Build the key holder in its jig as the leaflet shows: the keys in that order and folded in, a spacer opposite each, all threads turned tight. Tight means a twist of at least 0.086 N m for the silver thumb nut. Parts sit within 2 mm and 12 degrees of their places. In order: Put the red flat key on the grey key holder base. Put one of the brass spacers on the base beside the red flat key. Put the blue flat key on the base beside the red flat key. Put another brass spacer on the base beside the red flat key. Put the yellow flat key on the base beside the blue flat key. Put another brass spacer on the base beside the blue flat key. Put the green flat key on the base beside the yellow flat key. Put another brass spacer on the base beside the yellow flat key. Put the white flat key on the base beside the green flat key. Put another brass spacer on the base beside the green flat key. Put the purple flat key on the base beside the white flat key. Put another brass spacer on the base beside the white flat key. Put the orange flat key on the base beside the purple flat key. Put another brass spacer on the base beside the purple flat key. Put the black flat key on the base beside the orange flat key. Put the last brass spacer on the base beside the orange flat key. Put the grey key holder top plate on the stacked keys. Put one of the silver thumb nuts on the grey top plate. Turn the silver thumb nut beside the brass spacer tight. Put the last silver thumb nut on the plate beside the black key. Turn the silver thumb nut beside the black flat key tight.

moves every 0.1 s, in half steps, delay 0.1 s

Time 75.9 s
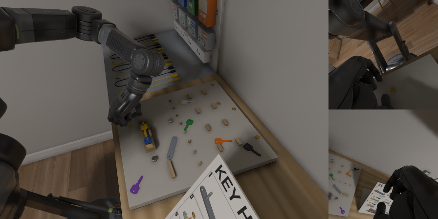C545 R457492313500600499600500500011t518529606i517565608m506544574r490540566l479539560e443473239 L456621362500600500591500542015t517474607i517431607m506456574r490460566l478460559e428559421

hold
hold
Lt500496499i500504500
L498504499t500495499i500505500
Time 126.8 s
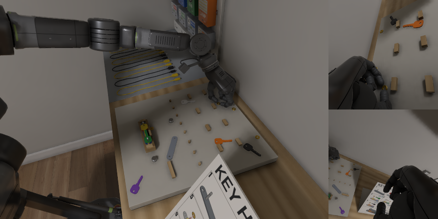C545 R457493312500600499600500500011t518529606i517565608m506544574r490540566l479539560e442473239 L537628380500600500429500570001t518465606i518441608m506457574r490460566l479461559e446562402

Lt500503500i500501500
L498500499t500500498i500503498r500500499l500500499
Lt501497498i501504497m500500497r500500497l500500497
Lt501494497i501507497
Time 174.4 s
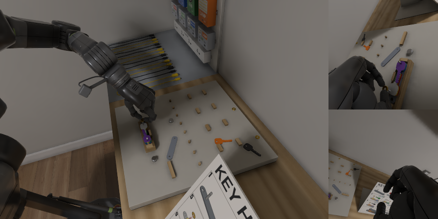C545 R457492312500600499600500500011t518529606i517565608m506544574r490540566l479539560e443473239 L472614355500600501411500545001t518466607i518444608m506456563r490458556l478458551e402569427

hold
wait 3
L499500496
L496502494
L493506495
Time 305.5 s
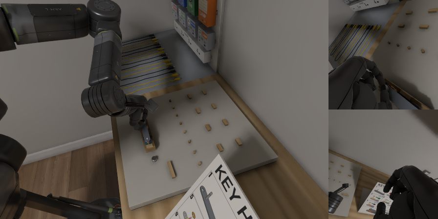C545 R457493312500600499600500500011t518529606i517565608m506544574r490540566l479539560e442473240 L470616355500600500475500403003t518467606i519442608m507456569r490460561l479460555e450552403

L498500499500508500500
L498500499500524500500m500500497r500499498l500499498
L498500499503536499500e496482511
L498502499502542501500
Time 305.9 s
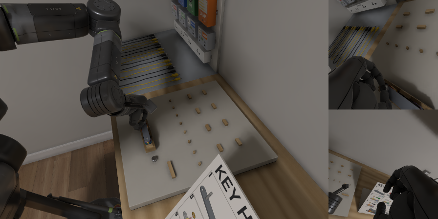C545 R457493312500600500600500500011t518529606i517565608m506544574r490540566l479539560e442473240 L470616355500600500469500405003t518467606i519442608m507456566r491460558l479460553e449551404

L501502498500542500500m500499498r499499499l500499499
L500502500500542500500
L498502499500542500500
L498502499500542500500r500498499
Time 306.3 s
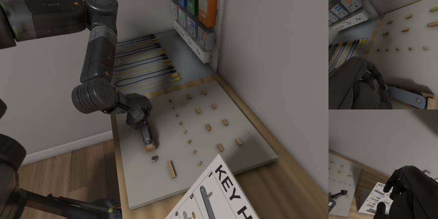C545 R457493312500600499600500500011t518529606i517565608m506544574r490540566l479539560e443473240 L470616355500600500441500419003t518467606i519442608m507455563r490459557l478458551e447547409

L501502498500542500500e483482526
L499502497500542500500
L499502497500544500500
L499502497500544500500
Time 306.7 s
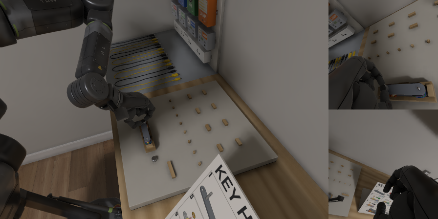C545 R457493312500600499600500500011t518529606i517565608m506544574r490540566l479539560e443473240 L471616355500600500424500435003t518467606i519441608m507455563r490457556l478458551e444544412

L499502497500542500500e476480528
L499502497500542500500
L499502497499542502500
L499502497499544502500
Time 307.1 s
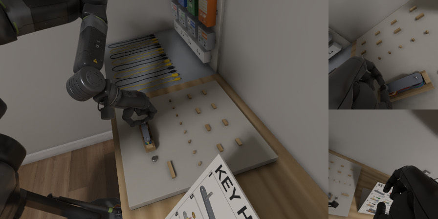C545 R457492313500600499600500500011t518529606i517565608m506544574r490540566l479539560e443473239 L471616355501600500407501462003t518467606i519441608m507455563r490457556l478458551e438540419

L499502497500538500500
L499502497500528500500
L499502497500518500500
L499502497500514500500
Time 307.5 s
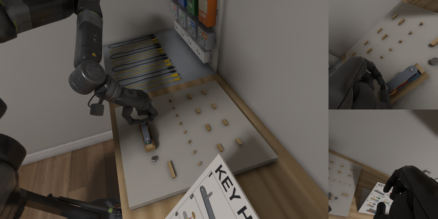C545 R457492313500600499600500500011t518529606i517565608m506544574r490540566l479539560e443473239 L471616355500600500402500482003t518467606i519441608m507455563r490457556l478458551e434538422

L499502497500514500500
L499502497500514500500
L499502497500514500500
L499502497499516502500e491488507
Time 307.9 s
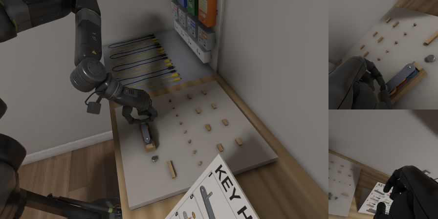C545 R457492312500600499600500500011t518529606i517565608m506544574r490540566l479539560e443473239 L471616355501600500400501492003t518467606i519441608m507455563r490457556l478458551e431537424

L499502497501516503500
L499502497502514501500
L499502497500514500500
L499502497500514500500
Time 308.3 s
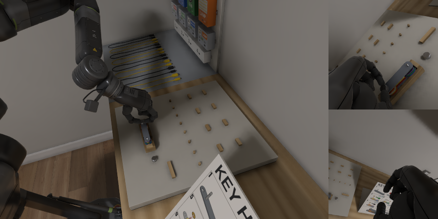C545 R457492312500600499600500500011t518529606i517565608m506544574r490540566l479539560e442473239 L471616355500600501400500502003t518467606i519441608m507455563r490457556l478458551e430535426

L499502497500514500500
L499502497500514500500
L499502497499516502500
L499502497499516502500e482506509
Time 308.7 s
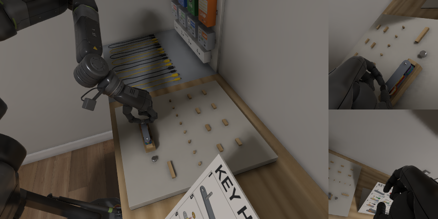C545 R457492313500600499600500500011t518529606i517565608m506544574r490540566l479539560e442473239 L471616355501600500400501510003t519467606i519441608m507455563r490457556l478458551e428535427

L499502497500514500500
L499502497500514500500
L499502497500520500500
L499502497500530500500
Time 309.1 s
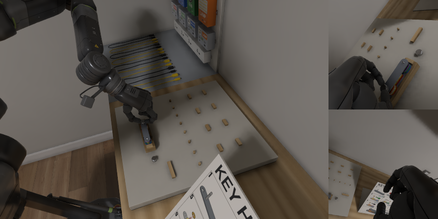C545 R457492313500600499600500500011t518529606i517565608m506544574r490540566l479539560e442473239 L471616355500600500402500520003t519467606i519441608m507455563r490457556l478458551e425535429

L499498497500494500500
hold
hold
L501498498
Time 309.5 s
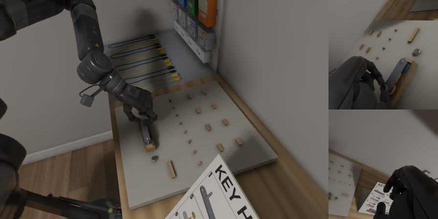C545 R457493313500600499600500500011t518529606i517565608m506544574r490540566l479539560e442473239 L471616355500600500402500520003t518467606i519442608m507455563r490457556l478458551e425536428

hold
Lt500492496i501509496
Lt500499500i500501500
Lt500501500i500499500
Lt500502500i500498500
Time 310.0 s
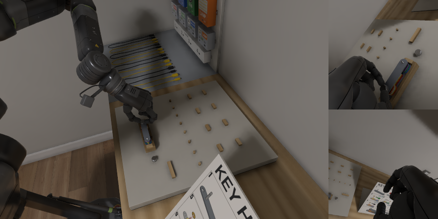C545 R457492312500600499600500500011t518529606i517565608m506544574r490540566l479539560e442473239 L471616354500600500402500520003t518467607i518442608m507455563r490457556l478458551e425536428

Lt500503500i500497499
Lt500503501i500497500
Lt500505500i500495500m500501504r500501502l500501501
Lt500502500i499496500m500501506r500502506l500501503
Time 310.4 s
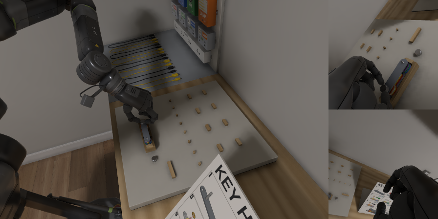C545 R457492313500600499600500500011t518529606i517565608m506544574r490540566l479539560e442473239 L471616355500600500402500520008t518470607i518438608m507455563r490457556l478458551e425536428

Lm500500506r500501505l500501503
Lm500500506r500501503l501502506
Lm500500505r500500502
L498496499m500500504r500500502
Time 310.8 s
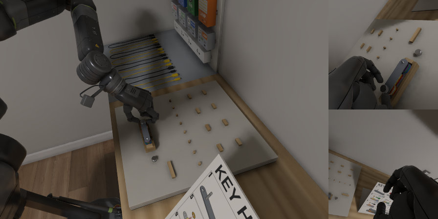C545 R457492312500600499600500500011t518529606i517565608m506544574r490540566l479539560e442473239 L471616355500600500402500520012t518472607i518435608m507456570r490459561l478460555e425536428

L498494499r500500502l500500502
Lr500500502
Lr500500502
hold
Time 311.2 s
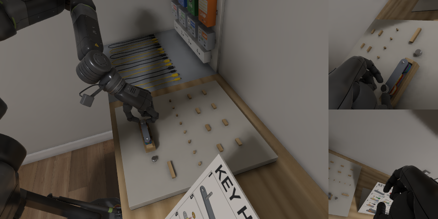C545 R457492312500600499600500500011t518529606i517565608m506544574r490540566l479539560e442473239 L471616355500600500402500520012t518472607i517434608m507456574r490459564l479461559e424535429

Lr500501501
L498498499502496501500r500501501
L498498499502476501500
L497500497500450500500e539512478
L497500497500434500500
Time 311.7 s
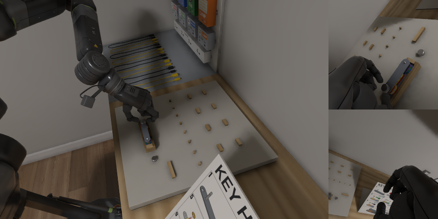C545 R457492313500600499600500500011t518529606i517565608m506544574r490540566l479539560e442473239 L471616355500600500401500510012t518472607i517434608m507456574r490460566l479461559e426536428

L499498497500428500500
L499498497500428500500
L499498497501430498500e555526451
L496498499503430499500
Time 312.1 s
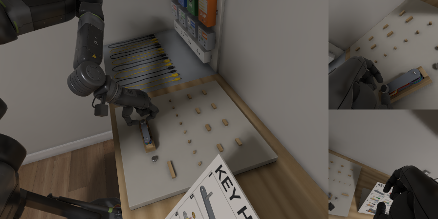C545 R457493312500600499600500500011t518529606i517565608m506544574r490540566l479539560e442473239 L471616355500600499407500464012t518472607i517434608m507456574r490460566l479461559e436541421

L498498499502432501500
L497500497502452501500
L499502497
hold
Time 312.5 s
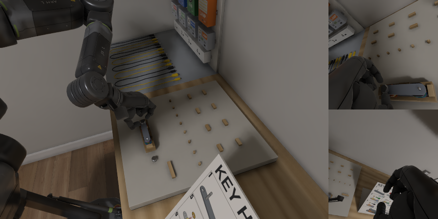C545 R457493312500600499600500500011t518529606i517565608m506544574r490540566l479539560e442473239 L470616355500600500427500432012t518472607i517434608m507456574r490460566l479461559e444546412

L498500499500500500500
hold
hold
hold
hold
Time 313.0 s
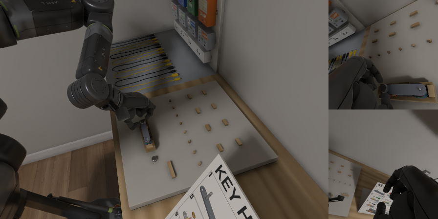C545 R457493313500600499600500500011t518529606i517565608m506544574r490540566l479539560e442473239 L470617355500600500428500431012t518472607i517434608m507456574r490460566l479461559e444547412

hold
L499496497
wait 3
Lt500495500i501505500
hold
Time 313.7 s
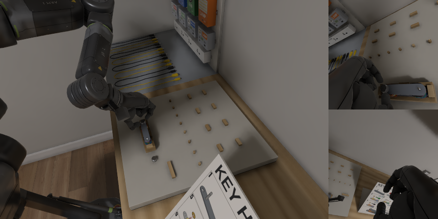C545 R457493312500600499600500500011t518529606i517565608m506544574r490540566l479539560e442473239 L470616355500600500427500431010t518471607i518435608m507456574r490460566l479461559e444547412

Li501505500
Li500505500
Lt500501500i500505500
Lt500501499i500502499
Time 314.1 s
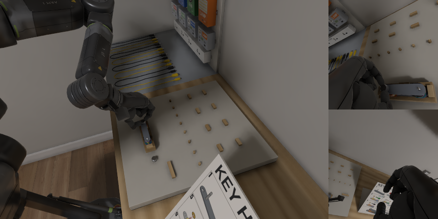C545 R457493313500600499600500500011t518529606i517565608m506544574r490540566l479539560e442473240 L470616355500600500427500431004t518468607i518441608m507456574r490460566l479461559e444547412

Lt500494496i501506496m500500498r500499498l500500499
Lt501487493i502511493m500500497r500500497l501500497
Lt502486492i503512492m500500497r500500497
Lt502486493i503515492m500500497r500500497l501499497
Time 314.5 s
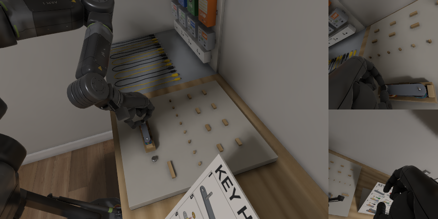C545 R457493313500600499600500500011t518529606i517565608m506544574r490540566l479539560e442473239 L470616355500600500427500431003t518467606i518442608m507456571r490460564l479461557e444547412

Lt502485492i503515491m500500497r500500497
Lm500500497r500500497l500500498
Lt501485492m500500497r500500497l500500498
hold
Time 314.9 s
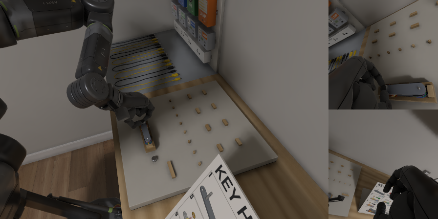C545 R457493312500600499600500500011t518529606i517565608m506544574r490540566l479539560e442473239 L470616355500600500427500431003t517467606i518442608m507456567r490460560l479460554e444546412

Lm500500497r500499497l500499498
L498500499500508500500
L498500499500516500500
L500502500500524500500m500499498r499499499l500499499
L501502498500524500500e488488515
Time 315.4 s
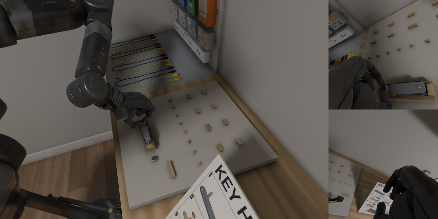C545 R457493312500600499600500500011t518529606i517565608m506544574r490540566l479539560e442473240 L470616355500600500423500436003t518467606i518442608m507456564r490459557l479459552e443546414

L499502497500524500500
L501504498500524500500i503516490r500498499
L501504498500526500500
L501502498502524501500
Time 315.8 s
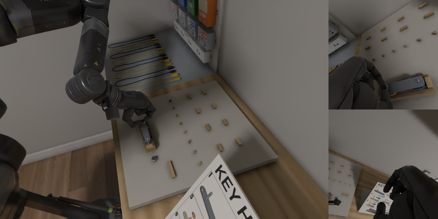C545 R457492313500600499600500500011t518529606i517565608m506544574r490540566l479539560e442473240 L470616355500600500414500449003t520467606i519442608m507455563r490457556l478459551e440543417

L499502497500520500500
L499504496500514500500
L499504496500510500500
L499502496500510500500
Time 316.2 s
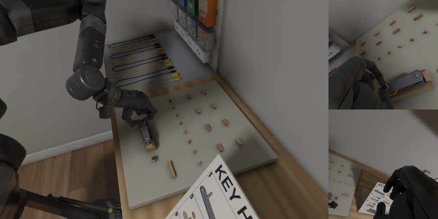C545 R457492313500600499600500500011t518529606i517565608m506544574r490540566l479539560e442473239 L471616355501600500409501459003t520467606i520442608m507455563r490457556l478459551e438543418

L501498498500498500500
hold
hold
hold
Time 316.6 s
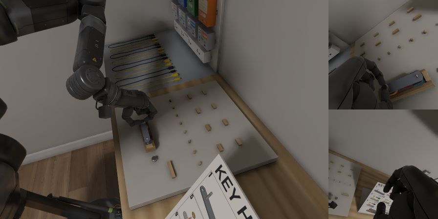C545 R457493312500600499600500500011t518529606i517565608m506544574r490540566l479539560e442473239 L471616355501600500409501459003t519467606i520442609m507455563r490457556l478459551e438543418

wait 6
Lt500492496i501509494
Lt500499500i500501500
Lt500501500i500499500
Lt500502500i500498500
L499500497t500503500i500498500
Lt500503500i500497500
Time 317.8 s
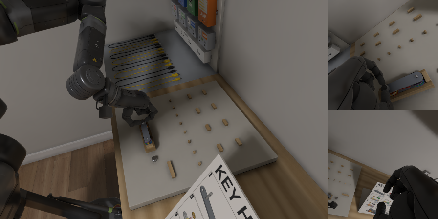C545 R457493312500600499600500500011t518529606i517565608m506544574r490540566l479539560e442473239 L471616355501600500409501459005t519468606i520440609m507455563r490457556l478459551e438543418

Lt499505500i499494499m500501504r500501502l500501502
Lt499502500i498495499m500502507r500502506l500501503
Lt499501500m500502508r500501504
Lt499499500m500500506r500502506l501502503
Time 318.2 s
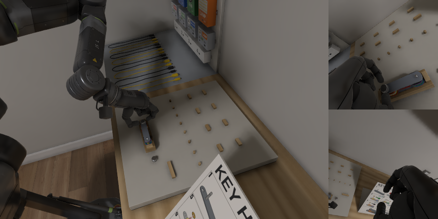C545 R457493312500600499600500500011t518529606i517565608m506544574r490540566l479539560e442473239 L471616355501600500409501459011t518472606i518434608m507457569r490458560l478460554e438543418

Li499500500m499499504r500501505l501502503
L499496497l501502503
Lm500500502r500500502l500500502
Lr500500501
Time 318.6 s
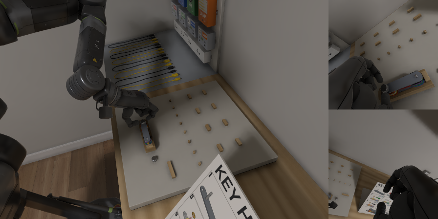C545 R457493312500600499600500500011t518529606i517565608m506544574r490540566l479539560e442473239 L471616355501600500409501459011t518472606i517434608m506456573r490460565l479462557e438543418

L499496497l500500501
Ll500500501
Ll500500501
L499498497500498500500
L499498497500484500500
L499500497499466502500
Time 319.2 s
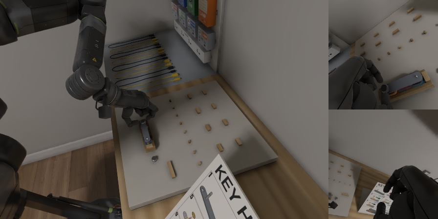C545 R457493312500600499600500500011t518529606i517565608m506544574r490540566l479539560e442473239 L471616355501600500409501459011t518472606i517434608m506457574r490460566l478461559e438543418

L497500497499454502500
L497498497500452500500e529520466
L499500497500466500500
L499500497
